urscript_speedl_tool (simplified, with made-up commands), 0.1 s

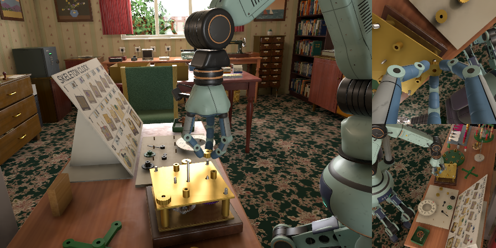R 43 249 529, 0 100 -1, 95 0 31, 19, tips 0 -17 146, 16 9 146, -16 9 146. Base. Camera 360, -1 33 94, 100 2 0

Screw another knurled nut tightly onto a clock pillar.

speedl(in_tool([0.000, 0.000, 0.025, 0.00, 0.00, 0.00]), a=5)
rq_move(247)
set_thumb([0.000, 0.000, 0.000])
set_index([0.000, 0.000, 0.000])
set_middle([0.000, 0.000, 0.000])
set_base([0.000, 0.000, 0.00])
